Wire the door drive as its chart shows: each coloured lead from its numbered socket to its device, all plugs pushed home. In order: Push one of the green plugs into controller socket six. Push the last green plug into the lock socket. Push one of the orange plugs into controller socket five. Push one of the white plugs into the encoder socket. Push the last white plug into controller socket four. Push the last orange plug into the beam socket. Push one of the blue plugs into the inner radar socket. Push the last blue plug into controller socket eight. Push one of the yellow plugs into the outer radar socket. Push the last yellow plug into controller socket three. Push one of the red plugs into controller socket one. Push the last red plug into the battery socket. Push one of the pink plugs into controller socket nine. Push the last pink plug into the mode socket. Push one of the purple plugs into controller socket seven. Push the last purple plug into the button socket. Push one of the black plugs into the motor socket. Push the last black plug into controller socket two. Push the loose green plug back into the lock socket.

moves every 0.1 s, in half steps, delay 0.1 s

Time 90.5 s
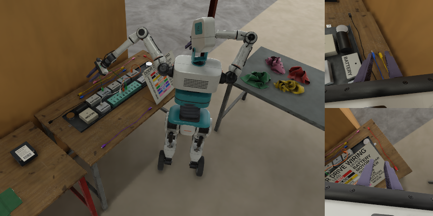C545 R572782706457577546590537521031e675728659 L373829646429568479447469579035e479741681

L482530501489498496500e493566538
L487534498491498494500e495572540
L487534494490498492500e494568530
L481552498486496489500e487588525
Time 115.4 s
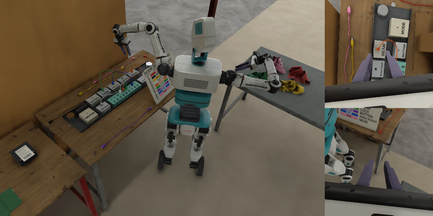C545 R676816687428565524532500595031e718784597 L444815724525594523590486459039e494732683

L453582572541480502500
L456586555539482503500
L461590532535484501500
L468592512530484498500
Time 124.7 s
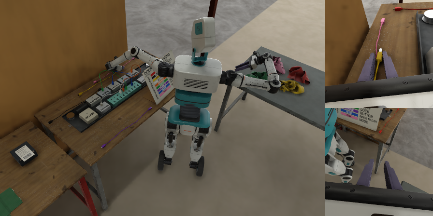C545 R677816687428565524532500595031e718784597 L428868747528558576593501464014e469784686

hold
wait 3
L502482500498500498500e512492512
Re500500502 L502460500498494500500e527470525
L499450504495478507500
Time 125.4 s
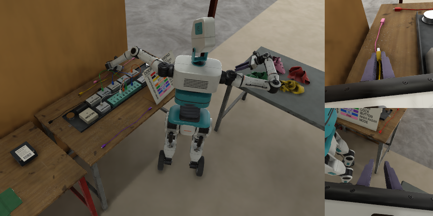C545 R676816687428565524532500595031e718784597 L428865747528559576594500465014e472781689

L494456501490460512500
L491460498483450518500
L491462494479444520500
L489462488476444521500
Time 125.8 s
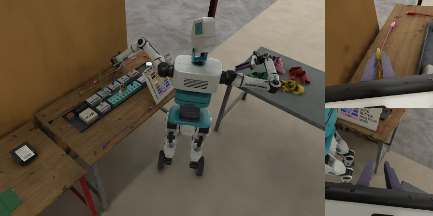C545 R676816687428565524532500595031e718784597 L427856747498567574599509495014e492763699

L490460482470446522500
L493458477467452521500
L497458474467460517500
L497458474468470514500
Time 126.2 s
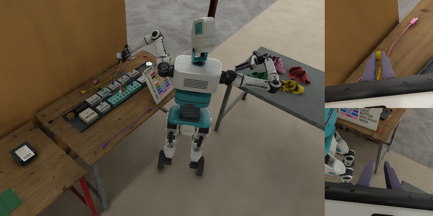C545 R677816687428565524532500595031e718784597 L426847743463578550592526528014e517754703

L495458473470478512500
L496454466467486508500
L499448455462492503500
L502436438457504498500
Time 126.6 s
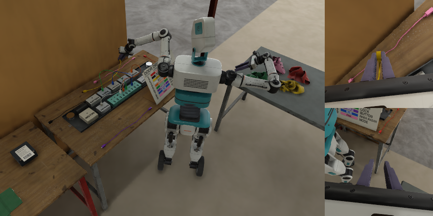C545 R676816687428565524532500595031e718784597 L425836736451584524585541532014e527754703

L503426422451516491500
L504426414450530485500
L503434412451542481500
L504450414453550477500
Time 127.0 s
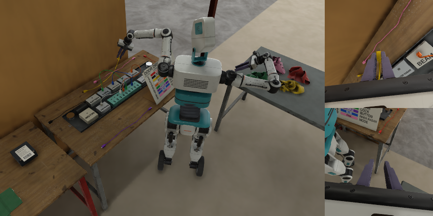C545 R676816687428565524532500595031e718784597 L426821719458591501591542503014e525747700

L506468417450552475500
L513496428447550478500
L520524443446544484500e498518509
L527550462448536494500
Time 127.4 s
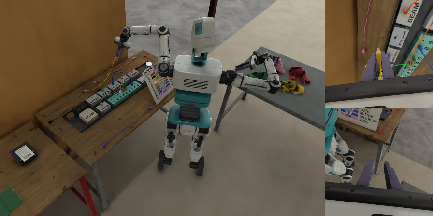C545 R676816687428565524532500595031e718784597 L428816702470593478588518456014e521745699

L532570477455528501500
L531584490466518504500
L526590497476510505500
L514588499486504503500
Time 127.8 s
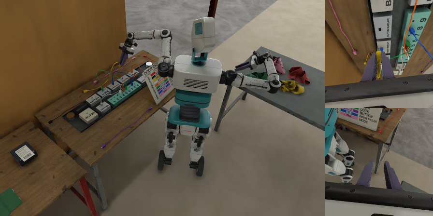C545 R677816687428565524532500595031e718784597 L434832698464583457578502438014e529761705

L504582501496502501500
L500566500
L500548502
L500524502
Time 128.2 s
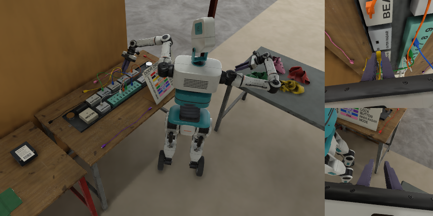C545 R676816687428565524532500595031e718784597 L435848697463581454577500436014e528769707

hold
L500500500
hold
hold
